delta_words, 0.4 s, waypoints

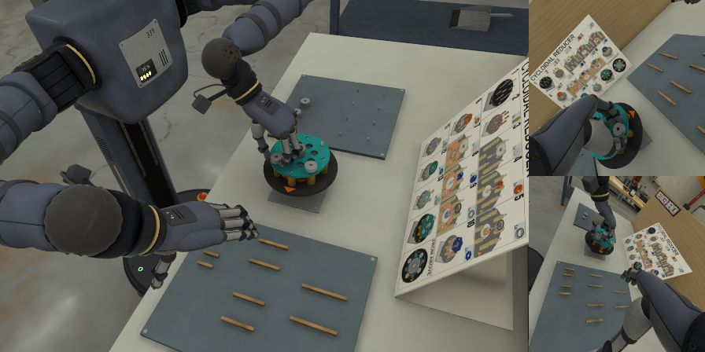R -142 514 330, 0 100 0, 78 0 63, 96, tips 15 -26 115, 21 119 115, 4 121 117, -12 121 113, -28 117 92. L -32 591 602, 0 100 0, -87 0 49, 23, tips 15 -28 124, 23 -66 125, 6 -66 125, -10 -40 66, -21 -39 59. Base. Camera 707, -7 73 68, 100 9 0

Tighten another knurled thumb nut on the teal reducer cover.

R down 1t500500500m500500500l500500500 L right 1 ccw 13 tipright 1 close 18t500497500i500507500m500505500r500500501l500500500 B500500500
